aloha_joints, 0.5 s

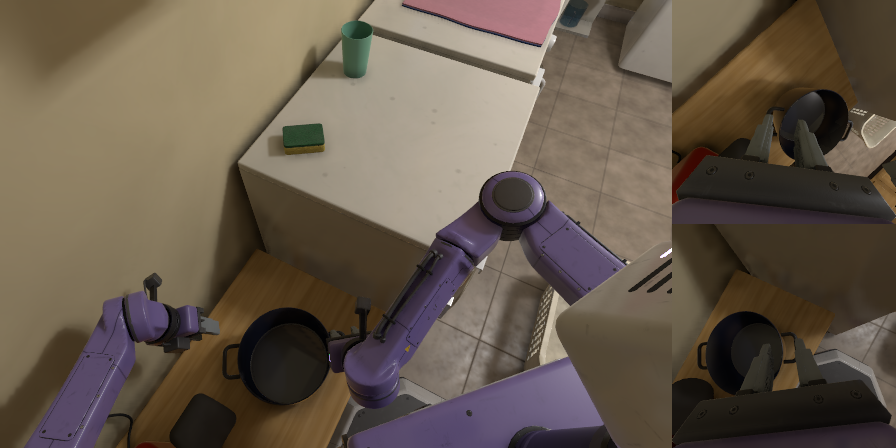R joints 90 -7 71 116 20 110 100, 305 100 751, 51 2 -86, -11 -99 -8, 32. L joints 126 94 37 115 75 77 -9, 407 373 734, 8 -31 -95, -9 -95 31, 32. Torso joints 624. Camera 124 182 1529, 49 -16 -86, -30 -95 1
[2.202, 1.639, 0.645, 1.999, 1.317, 1.341, -0.149, 0.34, 1.578, -0.124, 1.242, 2.027, 0.357, 1.927, 1.746, 0.34, 0.624]

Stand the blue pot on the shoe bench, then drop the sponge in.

[2.341, 1.616, 0.823, 2.204, 0.956, 1.504, 0.311, 0.34, 1.766, 0.189, 1.433, 2.127, 0.491, 1.719, 1.324, 0.34, 0.624]
